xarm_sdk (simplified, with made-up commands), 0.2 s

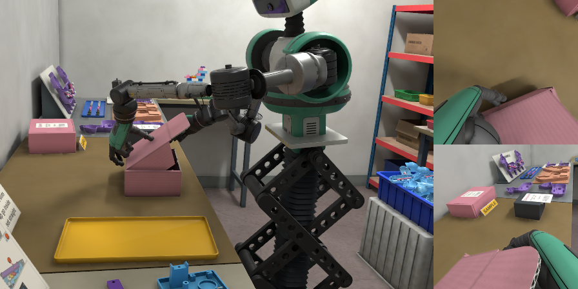R 433 -78 106, 69 14 -71, 21 -98 1, 25, tips 15 26 124, 24 66 125, 7 65 125, -10 41 61, -22 40 55. L 527 31 105, -60 -44 -67, -76 6 64, 96, tips 16 12 123, 24 -106 124, 6 -106 125, -10 -40 66, -21 -39 60. Base. Camera 546 1434 495, -18 -95 -25, -98 17 6
right.set_servo_cartesian([432.8, -77.6, 106.2, 179.5, -44.9, 12.4])
right.set_gripper_position(220)
right.move_thumb(14.6, 26.1, 124.3)
right.move_index(23.5, 66.5, 124.6)
right.move_middle(6.5, 65.4, 125.0)
right.move_ring(-9.9, 41.2, 60.6)
right.move_little(-21.9, 40.5, 55.5)
left.set_servo_cartesian([527.0, 31.2, 105.0, 136.1, -21.7, -74.9])
left.set_gripper_position(850)
left.move_thumb(16.0, 12.2, 122.8)
left.move_index(23.9, -105.9, 124.2)
left.move_middle(6.3, -106.4, 125.5)
left.move_ring(-9.9, -40.3, 66.2)
left.move_little(-21.4, -38.6, 59.9)
base.move(0.0, 0.0, 0.0)

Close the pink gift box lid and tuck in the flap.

right.set_servo_cartesian([412.9, -80.6, 107.8, 179.5, -44.9, 21.9])
right.set_gripper_position(215)
right.move_thumb(15.4, 26.4, 124.2)
right.move_index(23.6, 67.2, 124.9)
right.move_middle(6.5, 66.1, 125.1)
right.move_ring(-9.9, 40.8, 65.6)
right.move_little(-21.9, 40.5, 57.5)
left.set_servo_cartesian([526.7, 30.9, 104.7, 136.3, -21.7, -74.9])
left.move_thumb(15.3, 9.5, 123.4)
left.move_index(23.9, -105.9, 124.4)
left.move_middle(6.1, -106.6, 125.8)
left.move_ring(-9.9, -40.4, 66.2)
left.move_little(-21.2, -38.6, 60.0)
base.move(0.0, -0.1, 0.0)
